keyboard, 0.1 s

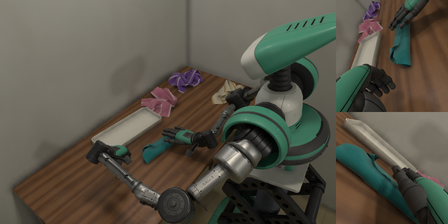R 14 914 873, -22 95 23, -71 -32 63, 30, tips 55 104 74, 27 143 97, 5 153 102, -18 142 101, -40 123 85. L -214 841 705, -1 100 2, -33 1 -94, 51, tips 14 -14 124, 21 -79 125, 4 -80 126, -13 -80 122, -28 -82 109. Base. Camera 1708, -2 62 78, 100 4 0

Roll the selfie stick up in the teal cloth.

R> a2 f4 s1
